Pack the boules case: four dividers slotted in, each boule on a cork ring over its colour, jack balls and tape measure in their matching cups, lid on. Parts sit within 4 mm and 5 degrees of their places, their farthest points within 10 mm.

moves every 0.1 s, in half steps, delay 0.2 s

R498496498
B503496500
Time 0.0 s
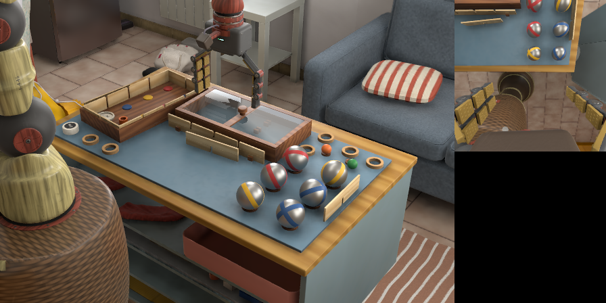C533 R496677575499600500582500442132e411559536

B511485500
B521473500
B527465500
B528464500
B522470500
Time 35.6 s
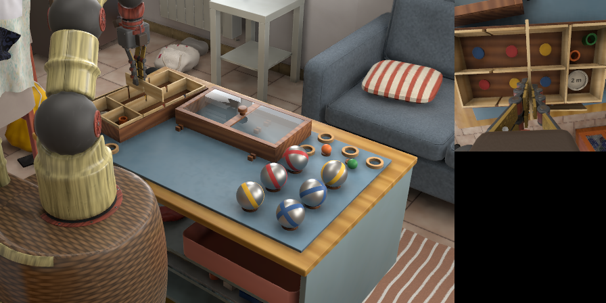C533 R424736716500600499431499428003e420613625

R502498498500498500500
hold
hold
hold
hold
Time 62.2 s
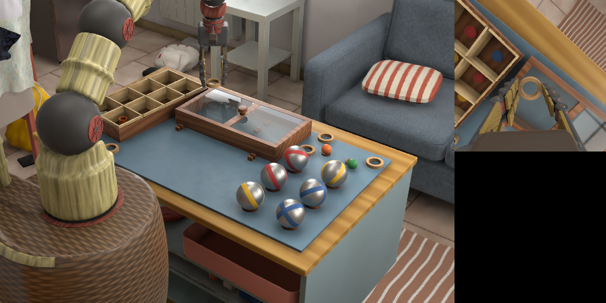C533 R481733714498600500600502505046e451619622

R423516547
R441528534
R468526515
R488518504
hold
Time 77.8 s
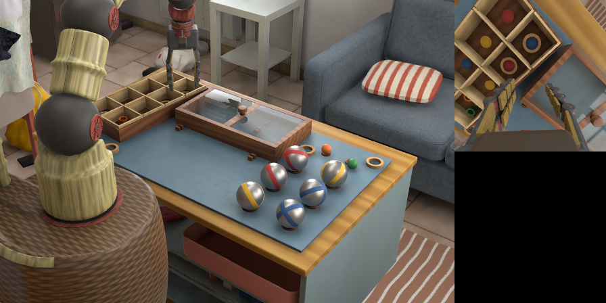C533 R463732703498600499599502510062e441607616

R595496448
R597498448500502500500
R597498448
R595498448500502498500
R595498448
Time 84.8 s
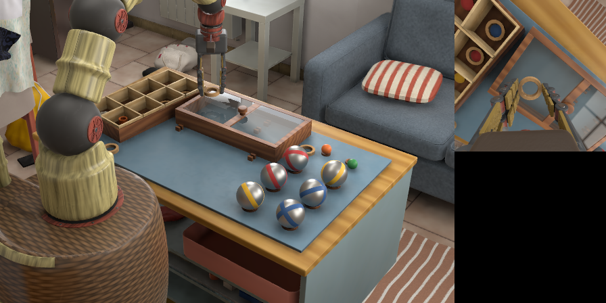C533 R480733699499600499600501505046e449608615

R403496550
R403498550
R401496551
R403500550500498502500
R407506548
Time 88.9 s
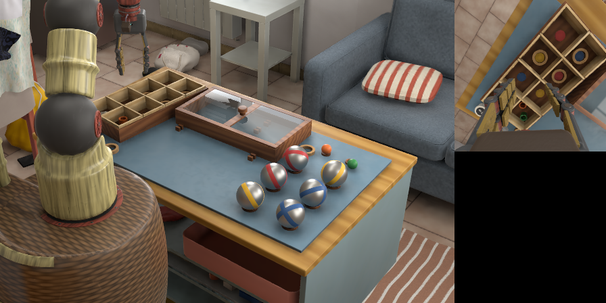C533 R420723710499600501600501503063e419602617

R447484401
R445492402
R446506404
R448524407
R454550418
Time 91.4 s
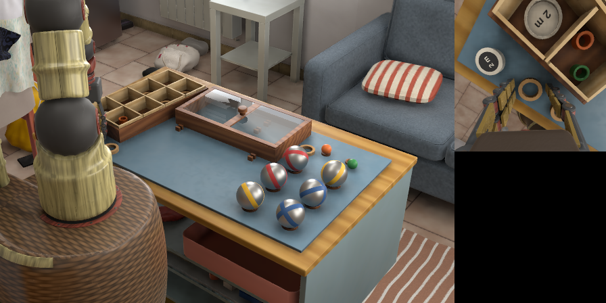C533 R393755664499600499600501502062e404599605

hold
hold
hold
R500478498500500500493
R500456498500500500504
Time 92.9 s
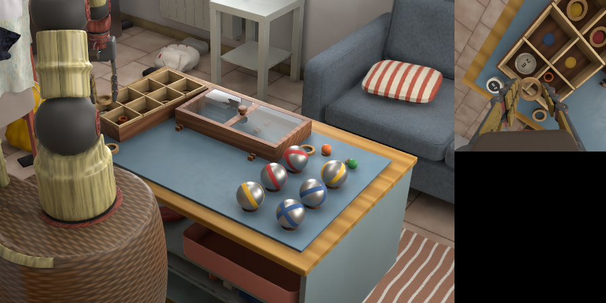C533 R404733687498600498600502504046e411596608

R533514576504498499500
R525518555
R515516528
R506510509
R502504500
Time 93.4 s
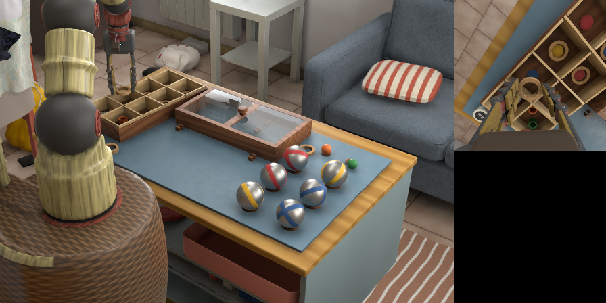C533 R413738709498600499600502506046e416610621

hold
hold
hold
R502510498500496500500
R504526497500494500500
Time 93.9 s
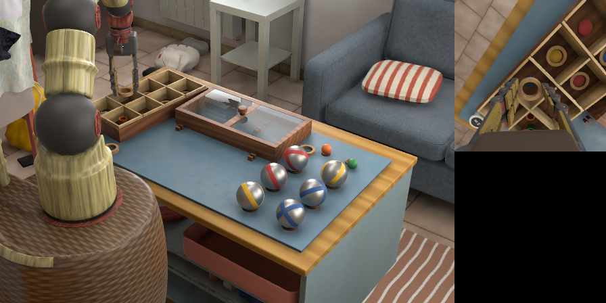C533 R414740711498600500600502506046e416612623

R504538497
R502538498
R497532494500500500500
R495524495
R497512496
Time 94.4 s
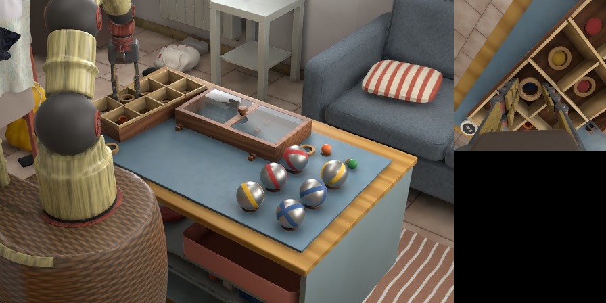C533 R415748711498600499600502508046e417617625

R499508496500500500510
R502502498500500500505
hold
hold
hold
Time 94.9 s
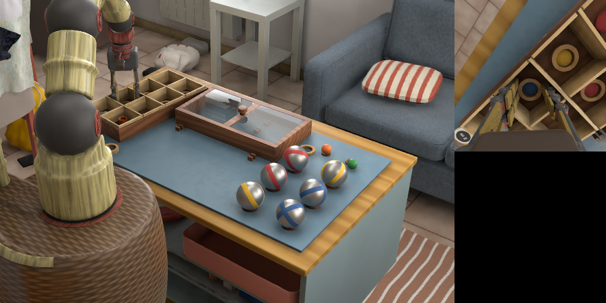C533 R414753711498600499600502508046e416620626

hold
hold
hold
hold
R502476498
R506450497
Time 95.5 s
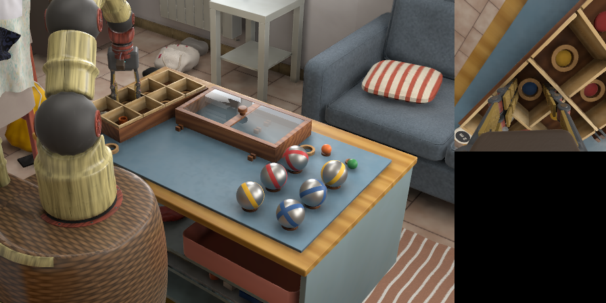C533 R414753711498600499600502508051e416620626

R505418495
R501406482500500500511
R497426446500502500500
R493460408
R491484386498502500500
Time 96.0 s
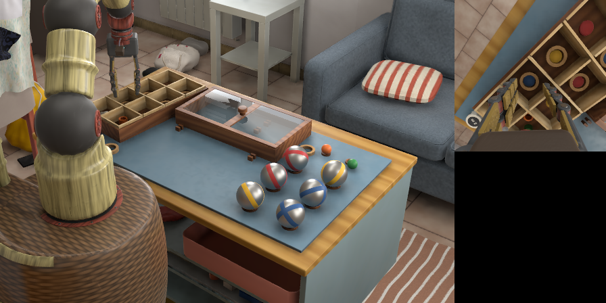C533 R415739710498600499600502509051e416610621

R491490384498504500500
R493496384
R491498386500502500500
R491504386500502500500
R491514386498504500500
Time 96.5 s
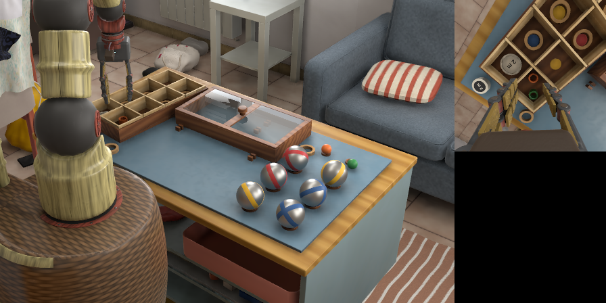C533 R413733682498600500600502506053e415593604

R493534394
R495550410498502500500
R497556442498502500500
R497550472
R498528490
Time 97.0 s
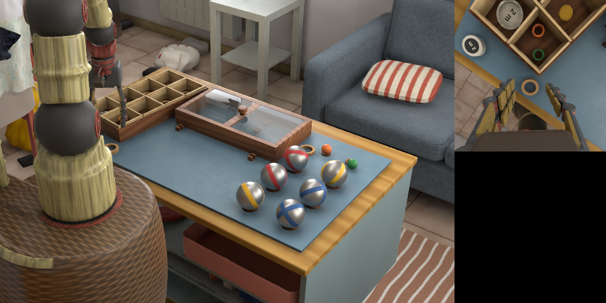C533 R410741654499600500600501504062e414586593

hold
hold
R501494496
R502500498
R502514498500502500500
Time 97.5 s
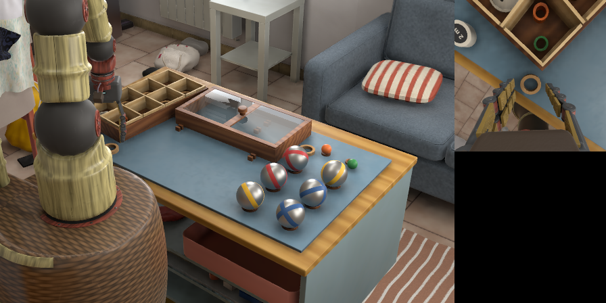C533 R410748651498600499600502503062e414589595

R501526496
R501530496
R501524496502500500480
R499514496
R500504498
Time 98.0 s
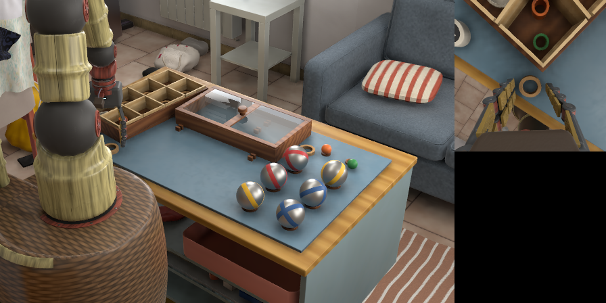C533 R410753651498600499600502502062e414592598

hold
hold
hold
R500496498500500500493
hold
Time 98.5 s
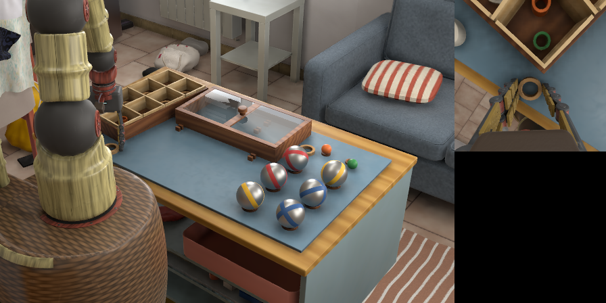C533 R410755650499600500600501502047e414594599

hold
hold
R501478496
R502454498
R503428504
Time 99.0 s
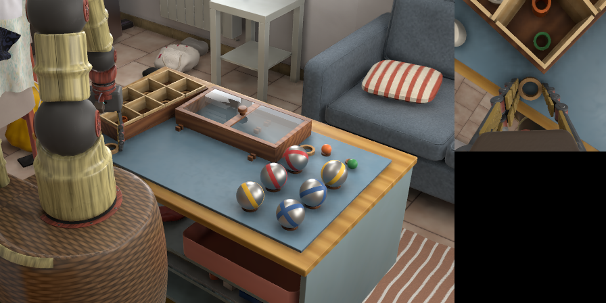C533 R410755651499600500600501502046e414594599

R506412511500498500500
R516410534
R526424557498498500500
R537452577
R541480591
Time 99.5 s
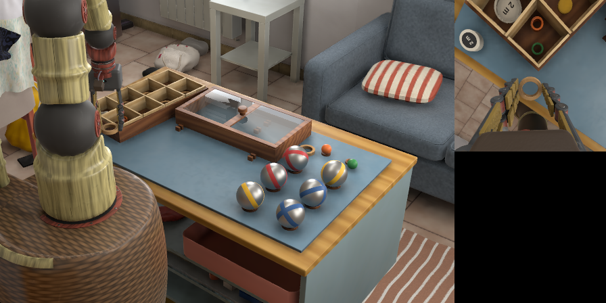C533 R412737654499600501600501503046e415584590

R543502592500498500500
R541512591
R541516589504498499500
R541516587
R534518573
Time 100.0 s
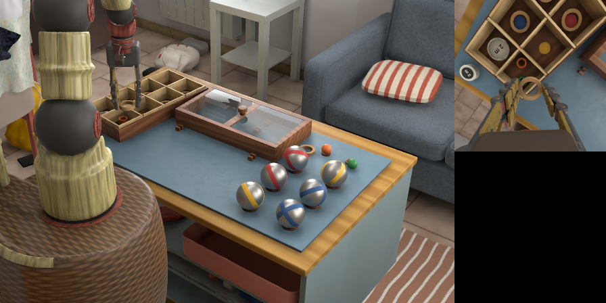C533 R422733678498600498600502504046e420591602

R527520552502498500500
R515518528
R506512509
hold
R499498496
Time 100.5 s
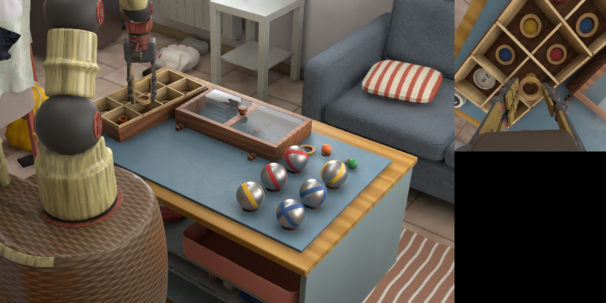C533 R430739695498600499600502506046e424603614

hold
hold
hold
hold
R503510495
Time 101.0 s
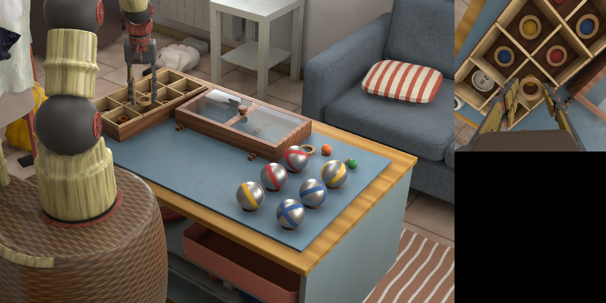C533 R430740696498600500600502506046e424603614

R505526495
R504540497500500498500
R500538500
R497532496
R497522496
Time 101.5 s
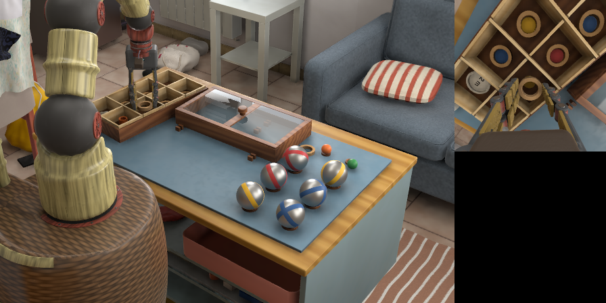C533 R431745695498600499600502506046e425607617

R497514496
R499510496500500502510
R500504498500500502504
hold
hold
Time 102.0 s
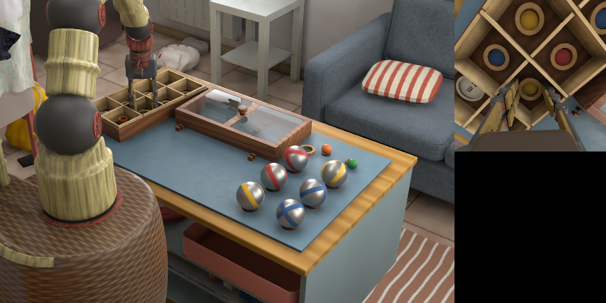C533 R430752695499600499600501506046e425611619

hold
hold
hold
hold
R504476497
R506452497
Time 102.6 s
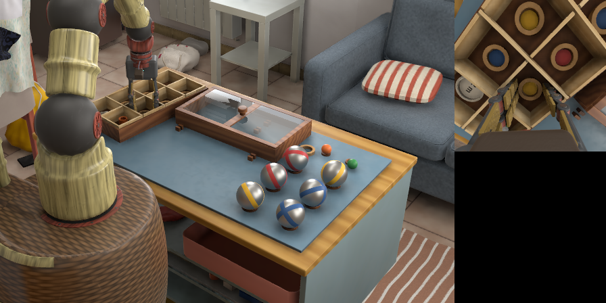C533 R430753696498600499600502506050e425611619

R506420497
R511406492500498500512
R542418483500492500500
R578448467498486500500
R599476461500486500500
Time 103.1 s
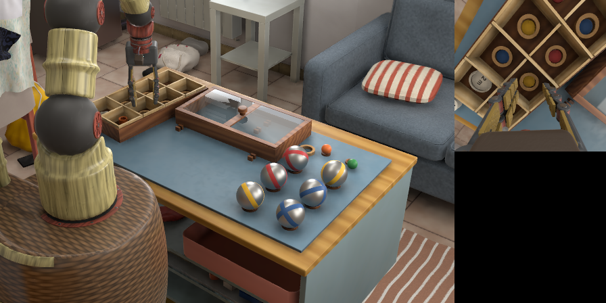C533 R431739695498600500600502506050e425602614

R605490460500486500500
R605498459500486500500
R603498459500484500500
R602498457500484498500
R604498457500486498500
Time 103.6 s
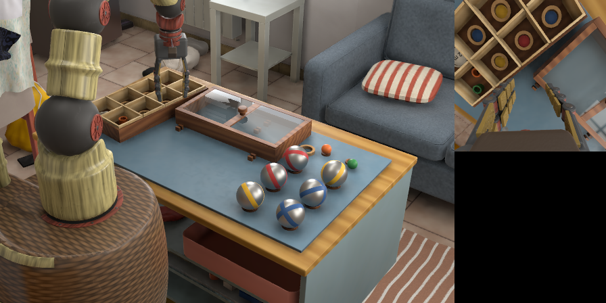C533 R453732687497600500598503518062e437597606

R605498459500486498500
R605498459500486498500
R605498459500486498500
R605498459500486498500
R603498459500486498500
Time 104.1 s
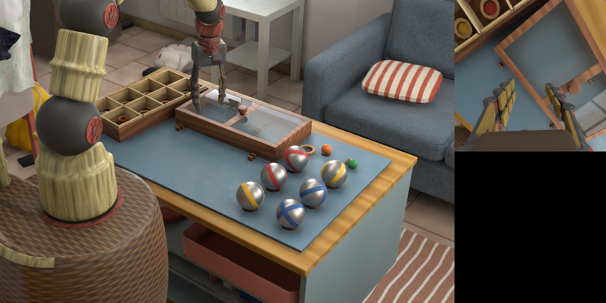C533 R483733675497600499594503533062e451596601

R602498457500486498500
R604498457500484498500
R605498459500484498500
R605496460500486498500
R603496459500486498500
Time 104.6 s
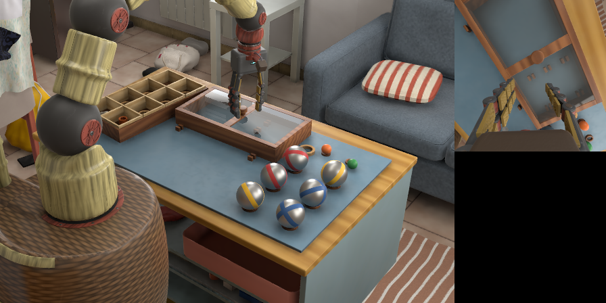C533 R511733665497600499589503546062e465599597

R603498459500486498500
R602498457500486500500
R603498459500486500500
R603498459502486498500
R603498459502486498500
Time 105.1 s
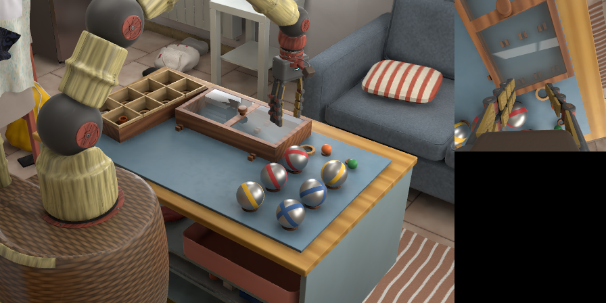C533 R539733654497600499582503557062e479605592

R601498459500486498500
R599506461500486498500
R591518463500486498500
R564528471500488498500
R536532484500492498500
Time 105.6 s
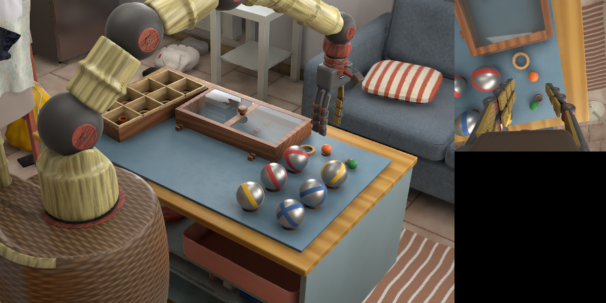C533 R567734644497600499574503568062e494616587

R509520494
hold
R496494501
R496496499502500498500
hold
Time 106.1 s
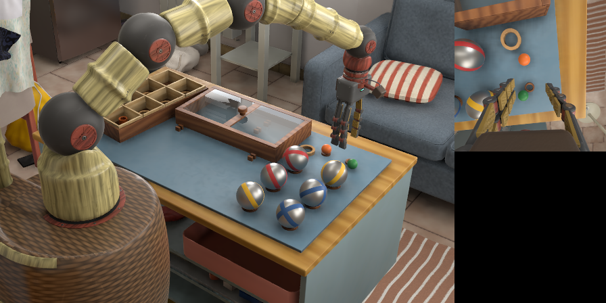C533 R577740639497600498569503572062e500625586

hold
hold
hold
R494496501
R492496501
hold
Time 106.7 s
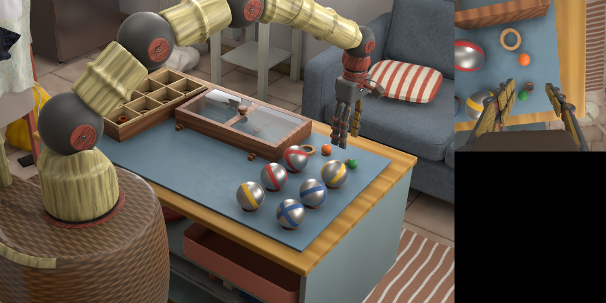C533 R577740639498600499569502572062e500624586

hold
hold
B499505500
B496517500
R492494501 B491532499
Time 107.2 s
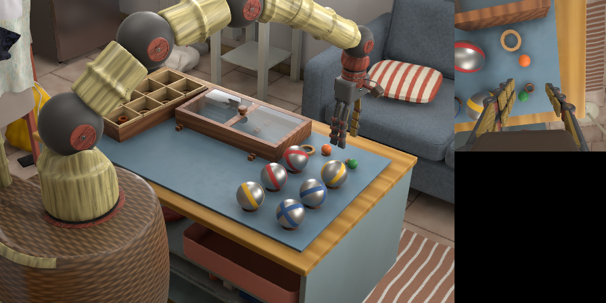C533 R577741640498600499569502572062e500624586

B488543499
B488548499
B489545499
B491534499
B495519499
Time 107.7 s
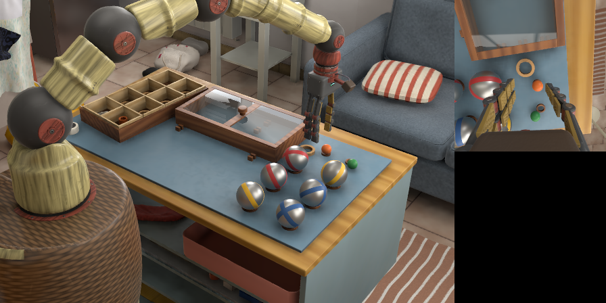C533 R557739647499600499569502572062e482623592

hold
hold
hold
hold
hold
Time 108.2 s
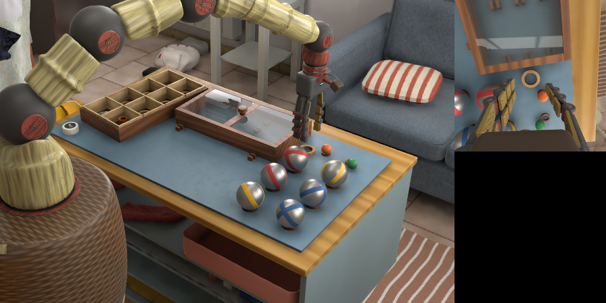C533 R552741648498600499570502572062e475625596

hold
hold
hold
R498514500
R496534503500498500500
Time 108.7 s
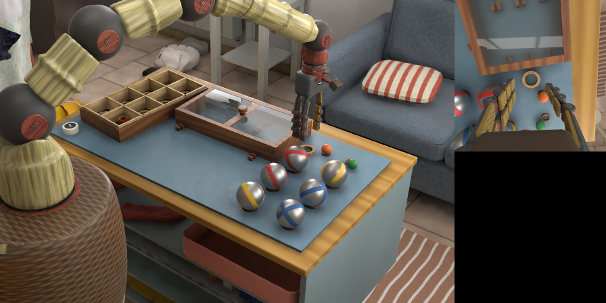C533 R551740649498600499570502572062e474624596

R494550503
R496552503
R498544500500500498500
R496532499500500498480
R498514498
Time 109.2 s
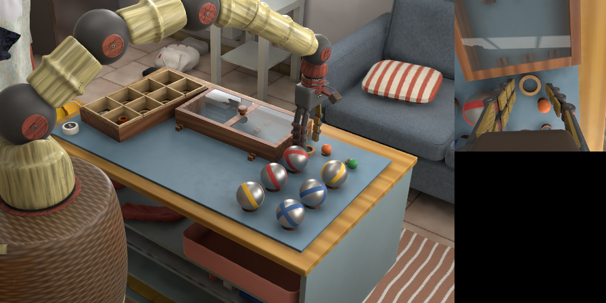C533 R551752649498600499569503572062e476630597

R496504499
hold
hold
hold
hold
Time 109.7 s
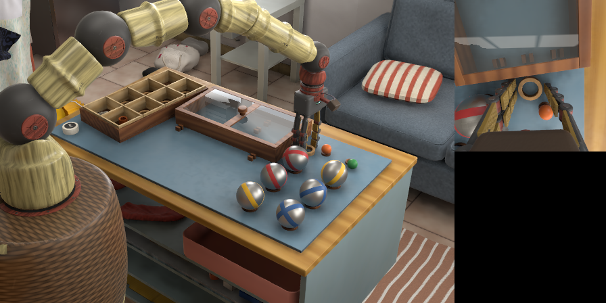C533 R551756649499600499569502572053e477633598

hold
hold
R498476498500500500494
R498452498
R498420498
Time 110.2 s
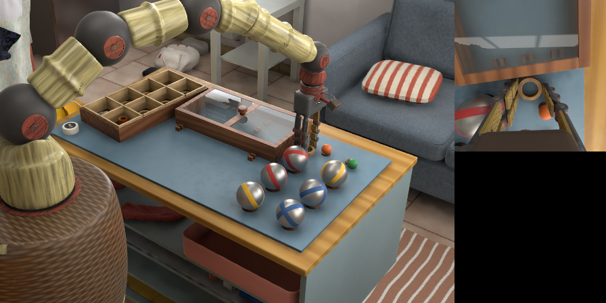C533 R551755649498600499569502572046e477633598

R492404499
R476404516500506500500
R455422534500512500500
R434452553498514500500
R422476566498514500500
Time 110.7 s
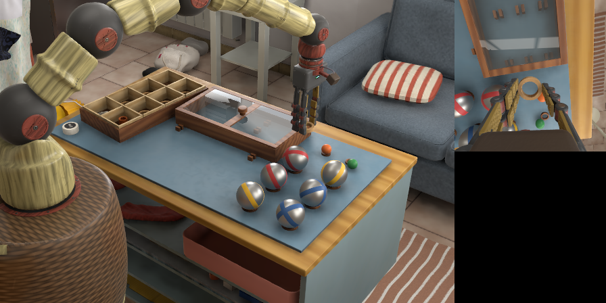C533 R548735651499600499571501570046e472621596

R416494570500516502500
R416498570502516502500
R416500569502516500500
R414500569500516500500
R414500569500516502500
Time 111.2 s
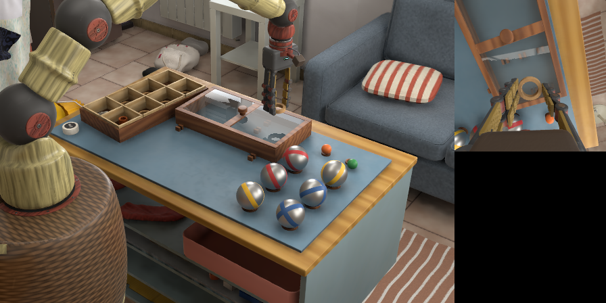C533 R528731669499600499580502560046e462614604

R414500571500516502500
R416502570502516500500
R416502569502514500500
R416500569502514502500
R416500569500516502500
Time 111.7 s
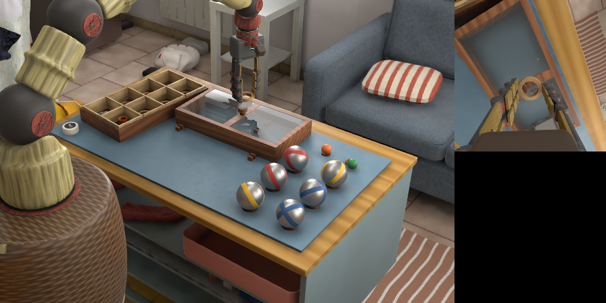C533 R506732689499600499588501547046e450614614

R416502569500516502500
R418500568502516500500
R418500566502516500500
R418500566502516502500
R418500568500516502500
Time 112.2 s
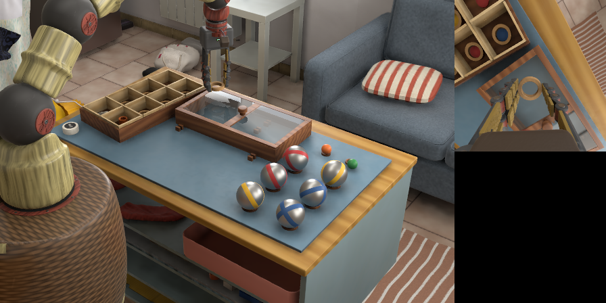C533 R484733708499600499594501533046e439618624

R420502568500514502500
R418502568502514500500
R418502566502516500500
R418500566502516500500
R421504564502516502500
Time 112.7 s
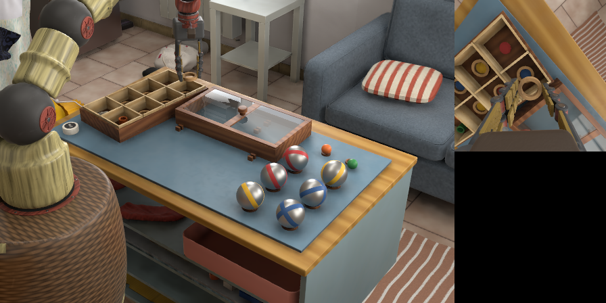C533 R462735728499600499598502519046e429626634

R434512553502514502500
R450522539500510502500
R473520519500506502500
R488514504502504500500
R499502496
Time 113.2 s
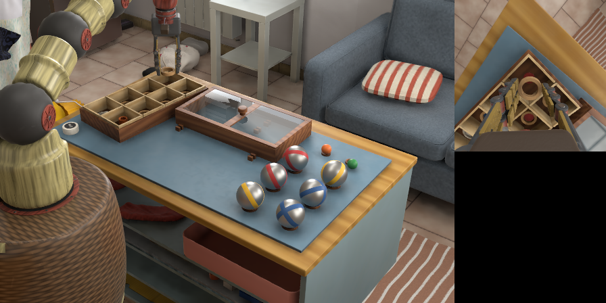C533 R444739743498600498600502507046e420642644

hold
hold
hold
R505512491500504500500
R509524490500508502500
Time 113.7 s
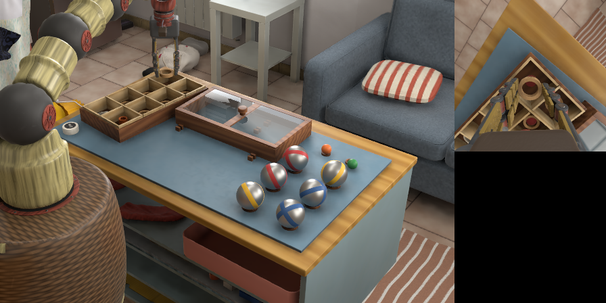C533 R444740744498600499600502506046e419644645

R507536491500506502500
R503536493
R497534494
R493526495
R495516495
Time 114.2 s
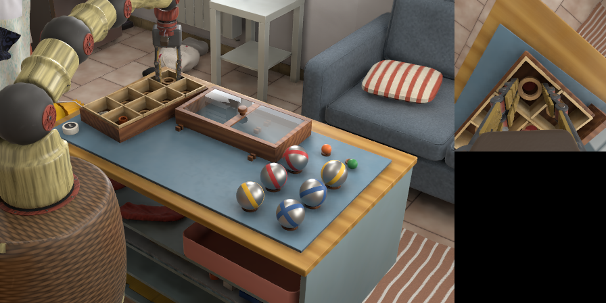C533 R445749743497600499600503502046e420648645

R499508494500502500510
R501502494500502500505
hold
hold
hold
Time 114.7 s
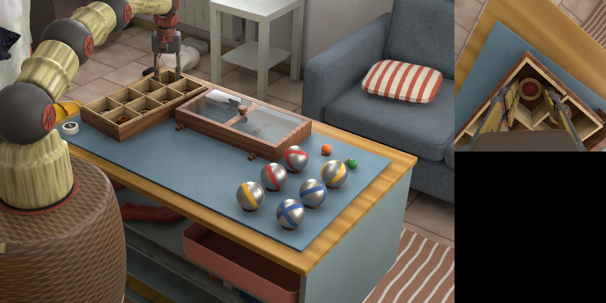C533 R444753743498600499600502501047e420652646

hold
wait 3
R499494494
R501478496
R503454495
R505422495
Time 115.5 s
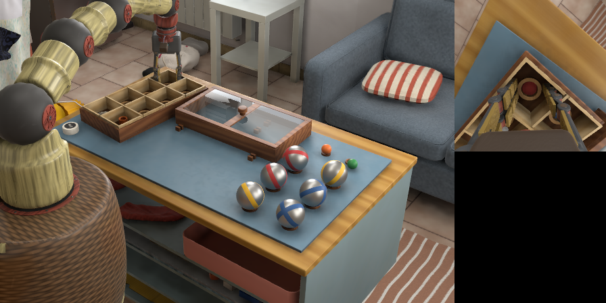C533 R444753743498600499600502501051e420652646

R506408489500500500533
R529422465
R552452437498500502500
R570476422501500504500
R576488419501500504500
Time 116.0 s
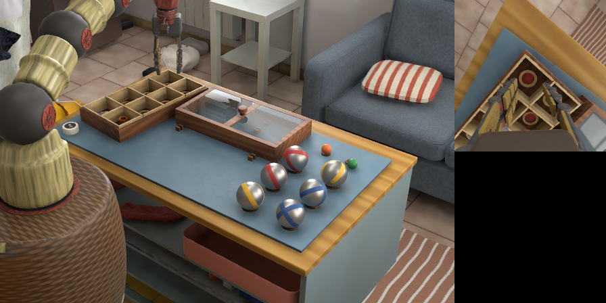C533 R447736741498600499600502501051e421638643

R574494417
R572492417498500502500
R570492418498500502500
R572492419498500502500
R574494419498500502500
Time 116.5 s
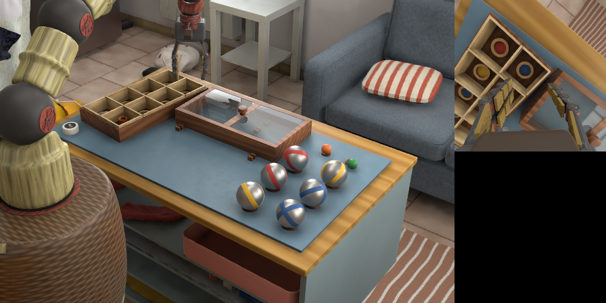C533 R464734722495600500600505501071e431621631

R574494419500500502500
R574494417500500502500
R572492417498500502500
R572492417498500502500
R574494419
